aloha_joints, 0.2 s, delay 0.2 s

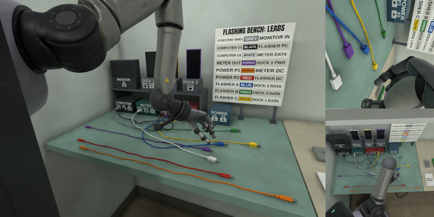R joints 138 44 -41 137 27 66 -47, 158 -485 79, -51 -47 -72, 68 -73 0, 16, tips 13 20 104, 13 59 105, 5 37 62, -8 34 55. Torso joints 810. Base. Camera -330 -268 362, 94 -13 -33, -16 -99 -5
[2.403, 0.776, -0.712, 2.385, 0.463, 1.156, -0.819, 0.20, 0.013, 0.020, 0.104, 0.013, 0.059, 0.105, 0.005, 0.037, 0.062, -0.008, 0.034, 0.055, 0.810, 0.000, 0.000, 0.000]

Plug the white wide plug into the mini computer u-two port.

[2.337, 0.865, -0.648, 2.335, 0.451, 1.209, -0.837, 0.19, 0.013, 0.020, 0.104, 0.013, 0.059, 0.105, 0.005, 0.036, 0.061, -0.008, 0.033, 0.055, 0.810, 0.000, 0.000, 0.000]
